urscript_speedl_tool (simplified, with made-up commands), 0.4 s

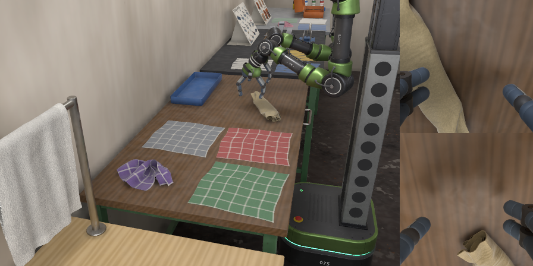R 289 663 1943, 0 100 0, 96 0 -29, 80, tips 0 -49 146, 12 48 147, -12 48 147. L 224 663 1730, 0 100 0, -96 0 29, 80, tips 0 49 145, 12 -48 147, -12 -48 146. Base. Camera 1585, -1 45 89, 100 3 0

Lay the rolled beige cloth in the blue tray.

right: speedl(in_tool([-0.097, 0.014, 0.000, 0.00, 0.00, -0.28]), a=5)
right: rq_move(95)
right: set_thumb([0.000, 0.000, 0.000])
right: set_index([0.000, -0.003, 0.000])
right: set_middle([0.000, -0.003, 0.000])
left: speedl(in_tool([0.089, -0.110, 0.001, 0.00, 0.00, -0.22]), a=5)
left: rq_move(90)
left: set_thumb([0.000, 0.000, 0.000])
left: set_index([0.000, 0.000, 0.000])
left: set_middle([0.000, 0.000, 0.000])
set_base([0.000, 0.000, 0.000])
